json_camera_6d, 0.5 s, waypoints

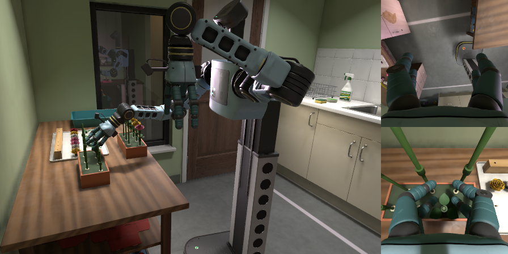R -468 78 1220, -71 69 -14, -43 -28 86, 28, tips 19 -22 131, 19 22 131, -19 21 131, -19 -22 131. L -27 -28 643, -3 96 29, -28 -29 92, 112, tips 19 66 131, 19 -66 131, -19 -66 131, -19 66 131. Base. Camera 578, 3 -96 -29
{"right": {"position": [-0.468, 0.078, 1.220], "rotation": [-0.552, -0.671, -0.494, -0.432, -0.277, 0.859], "gripper": 0.028, "thumb": [0.019, -0.022, 0.131], "index": [0.019, 0.022, 0.131], "middle": [-0.019, 0.021, 0.131], "ring": [-0.019, -0.022, 0.131]}, "left": {"position": [-0.027, -0.028, 0.643], "rotation": [-0.959, 0.052, -0.279, -0.282, -0.287, 0.915], "gripper": 0.112, "thumb": [0.019, 0.066, 0.131], "index": [0.019, -0.066, 0.131], "middle": [-0.019, -0.066, 0.131], "ring": [-0.019, 0.066, 0.131]}, "base": [0.000, 0.000, 0.000]}

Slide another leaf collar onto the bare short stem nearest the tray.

{"right": {"position": [-0.466, 0.039, 1.210], "rotation": [-0.552, -0.672, -0.494, -0.432, -0.277, 0.859], "gripper": 0.028, "thumb": [0.019, -0.022, 0.131], "index": [0.019, 0.022, 0.131], "middle": [-0.019, 0.022, 0.131], "ring": [-0.019, -0.022, 0.131]}, "left": {"position": [-0.027, -0.028, 0.643], "rotation": [-0.959, 0.052, -0.279, -0.282, -0.286, 0.916], "gripper": 0.112, "thumb": [0.019, 0.066, 0.131], "index": [0.019, -0.066, 0.131], "middle": [-0.019, -0.066, 0.131], "ring": [-0.019, 0.066, 0.131]}, "base": [0.000, 0.000, 0.000]}
